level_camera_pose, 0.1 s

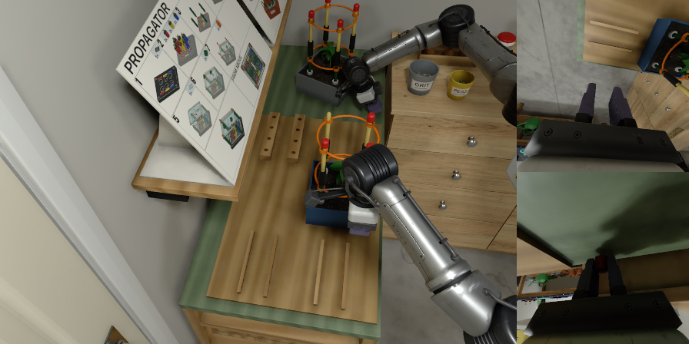R 341 1063 1137, 49 87 -11, 21 0 98, 18. L 157 768 481, 2 100 1, 19 -1 98, 24. Base. Camera 1093, -5 77 63, 100 7 0
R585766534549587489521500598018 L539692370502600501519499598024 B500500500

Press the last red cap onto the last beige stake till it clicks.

R582758529548587486527500596000
